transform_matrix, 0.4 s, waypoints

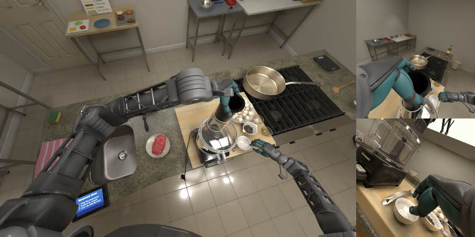R 454 -453 1062, 35 42 -84, 53 64 55, 26, tips 15 26 124, 21 67 125, 4 68 125, -12 68 122. L 483 -148 1476, -15 -62 -77, -97 25 -1, 76, tips 15 -2 124, 21 -96 125, 4 -91 125, -12 -87 122. Base. Camera 219 10 1851, 41 7 -91, 17 -99 0
right matrix: -0.771 0.535 0.346 0.454 0.637 0.644 0.423 -0.453 0.003 0.547 -0.837 1.062; gripper: 0.026; thumb: 0.015 0.026 0.124; index: 0.021 0.067 0.125; middle: 0.004 0.068 0.125; ring: -0.012 0.068 0.122
left matrix: -0.204 -0.967 -0.152 0.483 -0.741 0.254 -0.621 -0.148 0.639 -0.014 -0.769 1.476; gripper: 0.076; thumb: 0.015 -0.002 0.124; index: 0.021 -0.096 0.125; middle: 0.004 -0.091 0.125; ring: -0.012 -0.087 0.122
base: 0.000 0.000 0.000

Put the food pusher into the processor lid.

right gripper: 0.027; thumb: 0.015 0.025 0.124; index: 0.021 0.068 0.125; ring: -0.012 0.068 0.121
left matrix: -0.197 -0.967 -0.160 0.482 -0.746 0.254 -0.615 -0.149 0.636 -0.002 -0.772 1.424; gripper: 0.062; thumb: 0.017 -0.035 0.121; index: 0.021 -0.072 0.125; middle: 0.004 -0.083 0.125; ring: -0.012 -0.084 0.122
